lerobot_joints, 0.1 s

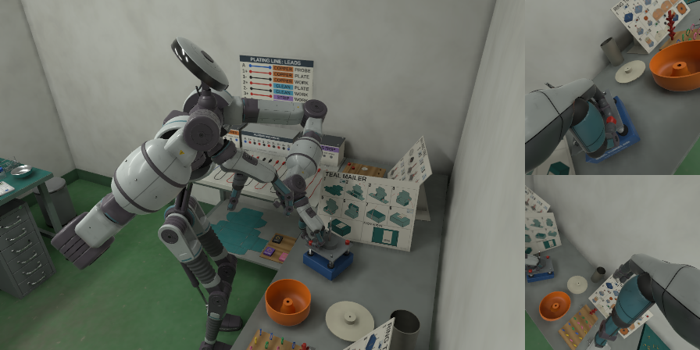R joints 123 111 -63 123 100 -92 14, 349 -580 574, 1 0 -100, 100 0 1, 119, tips 21 -14 152, 30 130 154, 6 130 155. L joints 100 18 -113 120 30 -61 83, 503 -180 108, 4 -3 -100, -76 64 -5, 2, tips 23 -42 133, 27 -73 135, 9 -56 79. Torso joints 524. Base. Camera 460 -1360 1127, -11 86 -51, 99 11 -3
{"right_j1.pos": 123.1, "right_j2.pos": 111.0, "right_j3.pos": -63.0, "right_j4.pos": 122.5, "right_j5.pos": 100.4, "right_j6.pos": -92.4, "right_j7.pos": 13.5, "right_grip.pos": 100, "right_thumb_x.pos": 21.3, "right_thumb_y.pos": -13.6, "right_thumb_z.pos": 151.9, "right_index_x.pos": 29.9, "right_index_y.pos": 129.6, "right_index_z.pos": 153.6, "right_middle_x.pos": 5.8, "right_middle_y.pos": 130.3, "right_middle_z.pos": 154.5, "left_j1.pos": 99.9, "left_j2.pos": 18.2, "left_j3.pos": -112.5, "left_j4.pos": 119.9, "left_j5.pos": 29.6, "left_j6.pos": -61.1, "left_j7.pos": 83.0, "left_grip.pos": 2, "left_thumb_x.pos": 23.1, "left_thumb_y.pos": -41.7, "left_thumb_z.pos": 133.1, "left_index_x.pos": 26.9, "left_index_y.pos": -72.7, "left_index_z.pos": 134.8, "left_middle_x.pos": 8.7, "left_middle_y.pos": -56.2, "left_middle_z.pos": 79.0, "t1.pos": 524.0, "forward.pos": 0.0, "left.pos": 0.0, "turn_left.pos": 0.0}

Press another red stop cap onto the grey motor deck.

{"right_j1.pos": 123.1, "right_j2.pos": 111.0, "right_j3.pos": -63.0, "right_j4.pos": 122.7, "right_j5.pos": 100.4, "right_j6.pos": -92.4, "right_j7.pos": 13.6, "right_grip.pos": 100, "right_thumb_x.pos": 21.2, "right_thumb_y.pos": -13.5, "right_thumb_z.pos": 151.9, "right_index_x.pos": 30.0, "right_index_y.pos": 129.5, "right_index_z.pos": 153.6, "right_middle_x.pos": 5.7, "right_middle_y.pos": 130.2, "right_middle_z.pos": 154.5, "left_j1.pos": 100.2, "left_j2.pos": 18.4, "left_j3.pos": -112.3, "left_j4.pos": 120.2, "left_j5.pos": 30.0, "left_j6.pos": -61.0, "left_j7.pos": 83.0, "left_grip.pos": 0, "left_thumb_x.pos": 24.1, "left_thumb_y.pos": -46.7, "left_thumb_z.pos": 131.1, "left_index_x.pos": 27.9, "left_index_y.pos": -66.7, "left_index_z.pos": 132.8, "left_middle_x.pos": 8.7, "left_middle_y.pos": -56.3, "left_middle_z.pos": 79.0, "t1.pos": 524.4, "forward.pos": 0.1, "left.pos": 0.1, "turn_left.pos": 0.0}
